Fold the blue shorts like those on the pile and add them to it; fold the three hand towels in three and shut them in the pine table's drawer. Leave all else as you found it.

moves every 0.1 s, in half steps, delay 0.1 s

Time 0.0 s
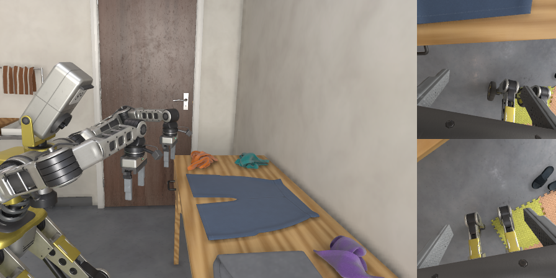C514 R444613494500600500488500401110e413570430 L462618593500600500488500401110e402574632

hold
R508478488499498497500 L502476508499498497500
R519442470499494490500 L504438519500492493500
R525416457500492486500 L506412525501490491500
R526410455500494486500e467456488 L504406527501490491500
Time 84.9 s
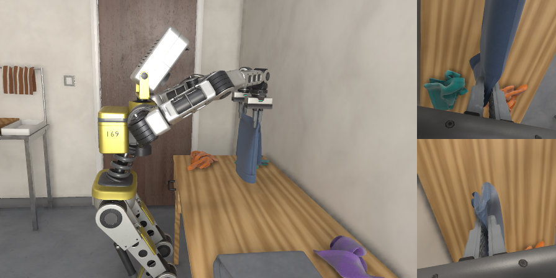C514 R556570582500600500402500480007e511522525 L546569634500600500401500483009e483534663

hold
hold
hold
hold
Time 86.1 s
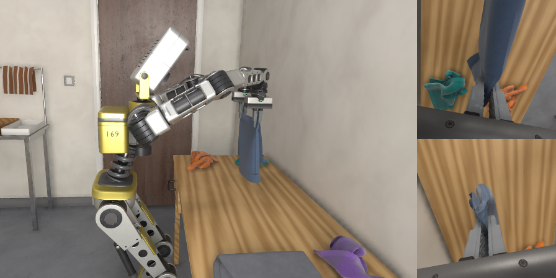C514 R556569582500600500402500480007e511522525 L546569634500600500401500483009e483534662

hold
hold
hold
hold
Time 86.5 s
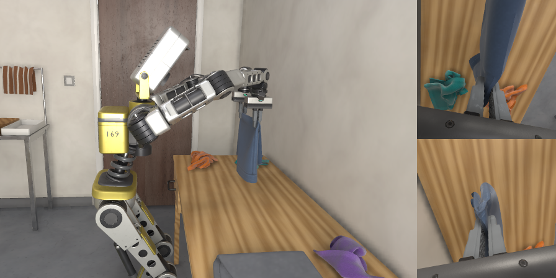C514 R556569582500600500402500480007e511522525 L546569634500600500401500483009e483534662

hold
hold
hold
hold
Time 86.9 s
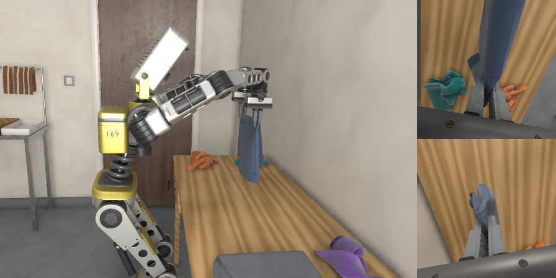C514 R556569582500600500402500480007e511522525 L546569634500600500401500483009e483534662

hold
hold
hold
hold
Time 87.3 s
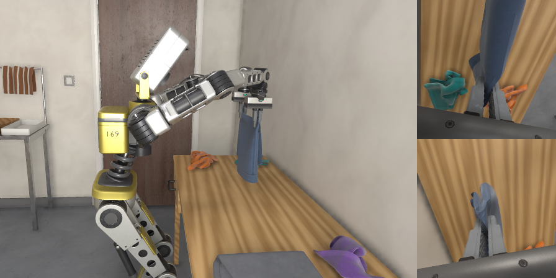C514 R556569582500600500402500480007e511522525 L546569634500600500401500483009e483534662

hold
hold
hold
hold
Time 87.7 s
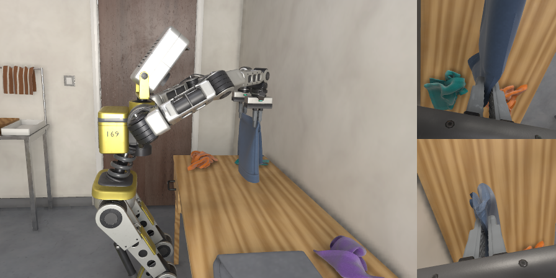C514 R556569582500600500402500480007e511522525 L546569634500600500401500483009e483534662

hold
hold
hold
hold
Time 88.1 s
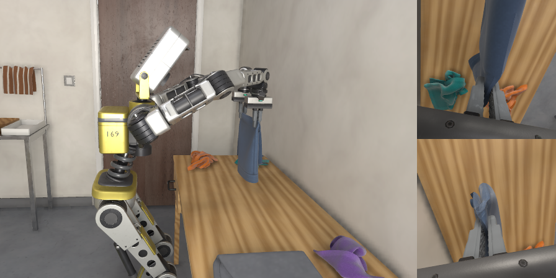C514 R556569582500600500402500480007e511522525 L546569634500600500401500483009e483534662

hold
hold
B500500496
B499500490
B498500483
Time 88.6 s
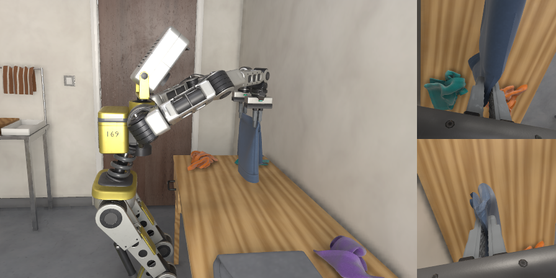C514 R556569581500600500402500481007e510522524 L547569633500600500401500484009e484534662

B497500476
B496500469
R499500497 B495500462
B494500456
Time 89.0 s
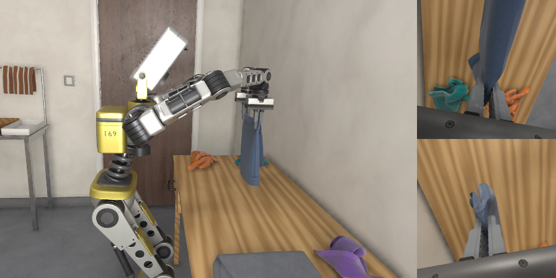C514 R555569570500600500401500488007e505522516 L551569623500600500400500492009e491534656

R499498497 L499498497 B494500451
B493501445
B493501440
R499498497 B492501435
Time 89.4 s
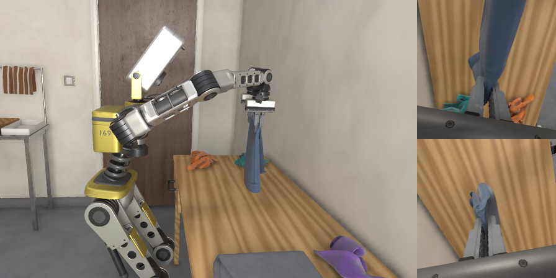C514 R552570549500600500400500504007e493522504 L556569603500600500400500508009e502534644

B492500431
B491500427
B491500424
L500498500 B490501421
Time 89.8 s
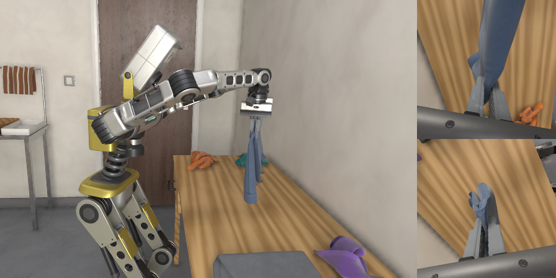C514 R543569522500600500403500525007e475522490 L557569574500600500404500528009e514534624

B490501418
B490501417
R498500499500502500500 B490501416
B489501415
